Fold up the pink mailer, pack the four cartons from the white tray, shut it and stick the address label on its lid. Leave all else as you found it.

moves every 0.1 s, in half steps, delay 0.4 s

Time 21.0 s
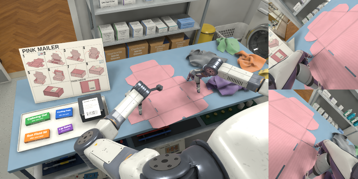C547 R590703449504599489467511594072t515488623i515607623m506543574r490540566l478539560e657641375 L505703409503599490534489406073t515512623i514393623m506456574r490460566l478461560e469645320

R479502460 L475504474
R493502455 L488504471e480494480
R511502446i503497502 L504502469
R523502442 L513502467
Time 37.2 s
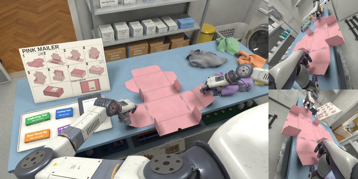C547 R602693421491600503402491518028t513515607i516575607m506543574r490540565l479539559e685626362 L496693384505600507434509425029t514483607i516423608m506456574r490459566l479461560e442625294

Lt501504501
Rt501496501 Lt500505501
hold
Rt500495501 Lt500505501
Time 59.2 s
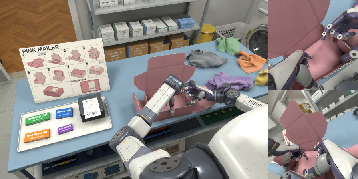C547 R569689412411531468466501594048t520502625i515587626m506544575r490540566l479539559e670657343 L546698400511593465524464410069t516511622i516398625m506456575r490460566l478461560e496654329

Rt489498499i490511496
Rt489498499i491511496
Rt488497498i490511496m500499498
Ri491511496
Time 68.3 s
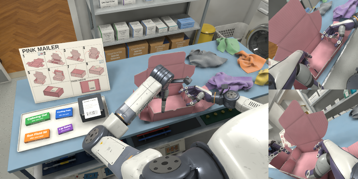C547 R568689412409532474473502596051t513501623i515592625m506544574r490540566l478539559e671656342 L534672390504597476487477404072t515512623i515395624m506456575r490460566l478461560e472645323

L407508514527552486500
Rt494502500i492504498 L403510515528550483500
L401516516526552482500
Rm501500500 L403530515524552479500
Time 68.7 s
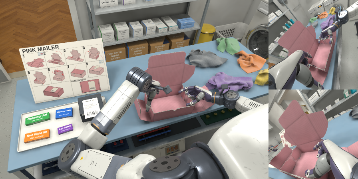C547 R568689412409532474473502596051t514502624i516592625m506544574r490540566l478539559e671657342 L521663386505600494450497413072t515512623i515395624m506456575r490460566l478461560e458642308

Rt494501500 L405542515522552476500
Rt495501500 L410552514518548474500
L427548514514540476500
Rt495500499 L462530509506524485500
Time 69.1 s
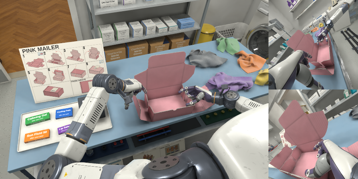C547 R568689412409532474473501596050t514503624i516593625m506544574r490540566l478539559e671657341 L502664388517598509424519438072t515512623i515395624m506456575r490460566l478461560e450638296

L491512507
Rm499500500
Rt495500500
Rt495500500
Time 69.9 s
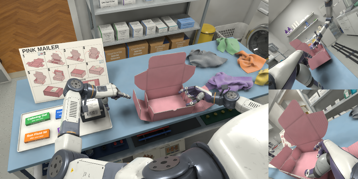C547 R568689412409532474473501596051t515502624i515592625m506543574r490540566l478539559e671657341 L483673390540591513414542473072t515512623i515395624m506456575r490460566l478461560e454641302

hold
hold
Rm499501500
hold
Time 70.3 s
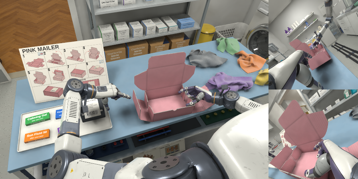C547 R568689411409532474473501596052t515501624i515593626m506543574r490540566l478539559e671657341 L483674390540591513414542473072t515512623i515395624m506456575r490460566l478461560e454641302

Li502500500m500500506
Li505499500m499492527
Rt496502499 Li507499500m499465545
Li506500500m500442540
Lm501454520
Rm500500501 Lm501474503
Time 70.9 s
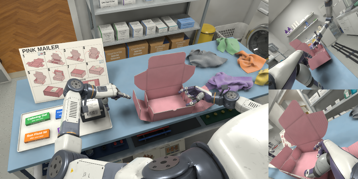C547 R568689412409532474473501596052t515501625i515593626m506544574r490540566l478539559e671657341 L483674390540591513414542473072t515512623i516395624m506457576r490460566l478461560e454641302

Rt495500500 Lm501488500
Ri493503497
Rt495500500
hold
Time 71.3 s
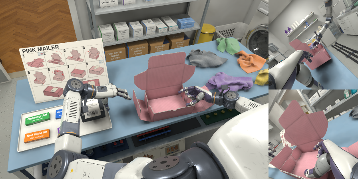C547 R568689412409532474473501596051t516502624i515593626m506544574r490540566l478539559e671657341 L483674390540591513414542473096t515512623i523395624m505405625r490460566l478461560e454641302

hold
Ri492506498
Ri492507498
hold
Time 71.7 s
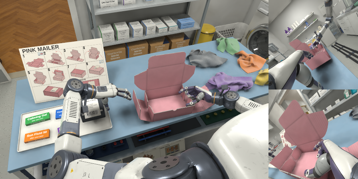C547 R568689411409532474473501596051t516501624i515591625m506544575r490540566l478539559e671657341 L483674390540591513414542473096t515512623i523395624m506394626r490460566l478461560e454641302

hold
Rm501500500
Rt495501500i492505498
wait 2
Ri493505498
hold
Rm499501500
hold
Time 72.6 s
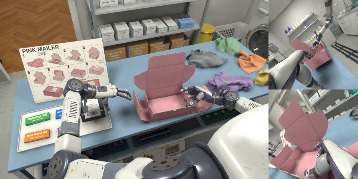C547 R568689411409532474473501596052t515501624i514593625m507543574r490540566l478539559e671657341 L483674390540591513414542473096t515512623i523395624m506394626r490460566l478461560e454641302

hold
hold
Ri493503498
hold
Rm499500500
hold
hold
Rm500499501
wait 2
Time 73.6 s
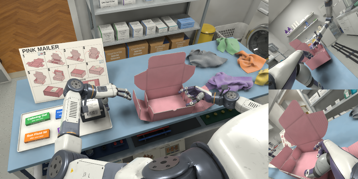C547 R568689412409532474473501596052t516501624i515592625m506544574r490540566l478539559e671657341 L483674390540591513414542473096t515512623i523395624m506394626r490460566l478461560e454641302

hold
Rt496502500
hold
Rm500501500
L502504506t500492502i500506502m500505500
L509522511500500497500t500483502i500517502m500512500
L515542516502500493500m500511500
Rt496501500i493503498 L521550517501500492500t500489500i500510500m500511500
L527544515503500490500t500492500i500509500m500512500
L531538514503500490500t500490500i500510500m500512500
Rt495501500i493504498 L534532514503500490500t500490500i500510500m500512500
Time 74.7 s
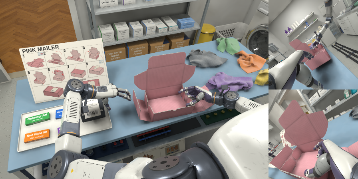C547 R568689411409532474473501596051t516502624i515592625m506544574r490540566l478539559e671657341 L484675390541590513414543473088t515504625i523403626m506399626r490460566l478461560e455642302

L538524516503500490500t500497499i500500499m500502499
L541522516501500492500t501483497i500507499m500509498r500500498l501500498
Ri493505498 L541520516501500492500t500501500i500502500m500501500r500501500l501500500
L541518516503500490500t500487498i500510499m500509499r500500499l500500499
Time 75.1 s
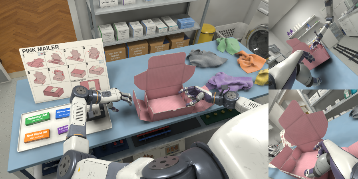C547 R568689411409532474473501596051t516501625i515592625m506544574r490540566l478539559e671657341 L489683392547587515417549474059t515490625i523418626m506415626r490460566l478461560e460646304

L539516515503500490500t499505501i500499500m500500501r500500501l500500501
L538514516503500490500
L536510517503500490500m500497501
L538510516503500488500i500496501
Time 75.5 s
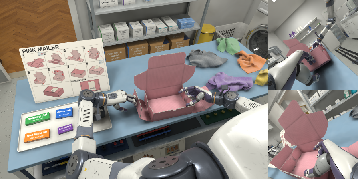C547 R568689411409532474473501596051t516501625i515592625m506544574r490540566l478539559e671657341 L497687394552584516420555475038t516478624i523425625m506424624r490460565l479461559e464650306

L537506515503500488500
L537502515503500488500
L544496517503500488500i500501500
Rt496501499 L553490519503500490500
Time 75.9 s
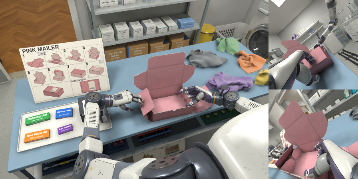C547 R568689411409532474473501596052t516501625i515592625m506544574r490540566l478539559e671657341 L505689396558579518424561477042t515482625i524425625m506424625r490460566l479461560e469653308

L556488520500500500500e511504504
L553490519496500511500
L539496518493500523500
Rt495500500r500500501 L531502514489500534500
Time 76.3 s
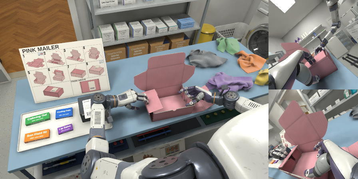C547 R568689411409532474473501596052t516501625i515592625m506544574r490540566l478539559e671657341 L512687398566572521431569479045t515482625i524423626m506423625r490460566l479461560e474656309

L520508512486500541500
L516510511484498545500
L513512510484498548500
L515514509486500547500
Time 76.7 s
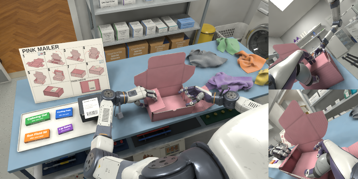C547 R568689411409532474473501596051t516502624i515592625m506544574r490540566l478539559e671657341 L523685401561577519427564478045t515483625i524423626m506423625r490460566l479461560e475656311

Rr500501500 L510512510489500531500
L506508508495500514500t501499499
Lt501498499
hold
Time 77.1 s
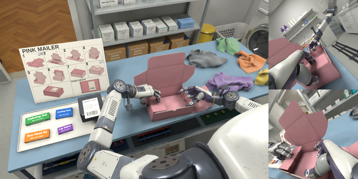C547 R568689411409532474473501596051t516501624i515592625m506544574r490540566l478539559e671657341 L525687402535593511411536472045t515483625i524423626m506424625r490460566l479461560e471651314

hold
L498508504t500500501i500506499
Ri492504498 L495512504i500506500
L495516504i500505500
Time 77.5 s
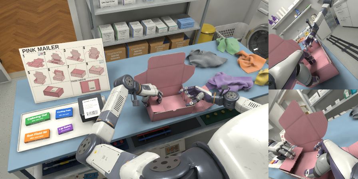C547 R568689411409532474473501596051t516501624i515592625m506544574r490541566l478539559e671657341 L526688402521598507407522471045t515484624i524423626m506423625r490460566l479461560e470648318

Rt494500499r500499500 L495516504t501491499i500502500m500504499r500500499l500500499
L495516504i500501499r500500498
Ri493504498 L494514505t500492499i500503499m500505499l500500498
L495512504i500506499r500500498
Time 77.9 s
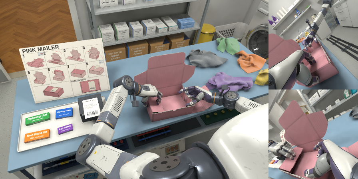C547 R568689411409532474473501596051t516501624i515592625m506544574r490541566l478539559e671657341 L525689402521597508407522471044t515484625i524428626m506424625r490460566l479461560e470648317

Rt494500500 L495512504
L495518504t500496500m500503500
Rt494501500m500500501 L494524502t500496499i499505499
L492524503
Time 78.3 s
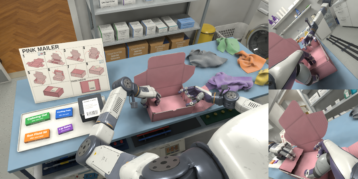C547 R568689411409532474473501596052t516501624i515593625m506544574r490540566l478539559e671657341 L524691401521597507407522471036t515479624i524428625m506427625r490460564l478461558e470649317

Rr500501500 L492520503t500496499i500504500m500503500
L491522502
L491528502
L491532502494500502500
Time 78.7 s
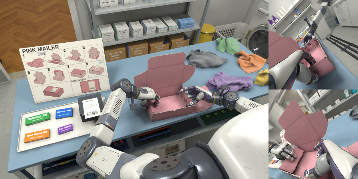C547 R568689411409532474473501596052t516501624i515592625m506543574r490540566l478539559e671657341 L523693401522597508407523471030t515475624i523431625m506430625r490460563l478461557e470649316

L491536502494500505500
Ri493503498 L491540502493500508500
Rm500500499 L491542502492498509500r500501502
L491546502491498507500
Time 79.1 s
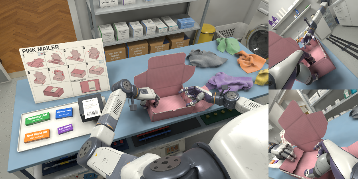C547 R568689411409532474473501596051t516502624i515593625m506543575r490541566l478539559e671657341 L523694401521597509407523472027t515474623i524432625m506431625r490458562l478461557e471649316

Rr500499500 L494548502489498509500
Ri494504498 L493548501489498511500t500495500i499504500m500502500
Rt494499499 L493550501489498511500t500494499i499504499m500503499l501499499
L493550501487500513500t500492499i499505499m500503499
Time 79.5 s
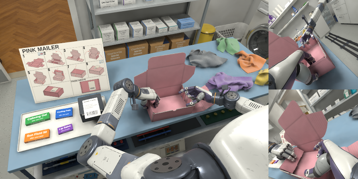C547 R568689411409532474473501596051t516502624i515592625m506544574r490541566l478539559e671657341 L523694401516598508406517472027t515474623i524433625m506432625r490457559l478461557e471649317

L493552501485500514500t501491498i500505499m500504499r500502506
Rm499499500 L496554501485498514500t501490498i500505499r500501506e509496515
L496554501485498514500t501489498i499505499m500503500
L496554501485498514500t501488497m500502499r500501507l500500499
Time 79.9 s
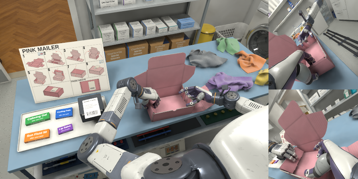C547 R568689411409532474473501596051t516502624i515592625m507544574r490540566l478539559e671657341 L524695402507599507405509471025t515473624i523434625m506433624r490458556l479460557e471648319

Rt493500500 L496552501484498512500t501486496i499504499m500503499
Rr500501500 L496548501t501484496i500504499m500503499r500501507
L494544499490500500500t501483496m500503500
Lt501482495i500503499
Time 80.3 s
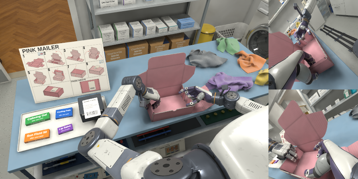C547 R568689411409532474473501596051t516502624i515592625m506544574r490540566l478539559e670657341 L524697402496600504404497471019t516473624i523439624m506437624r490458554l479460556e471645322

Ri495505499 Lt502481495m500502499
Lt502480494i499504499r499500506l500500499
L494534499493498488500t502479494m499503499
Rt494500499 L490524497498498474500t502478493i499505498
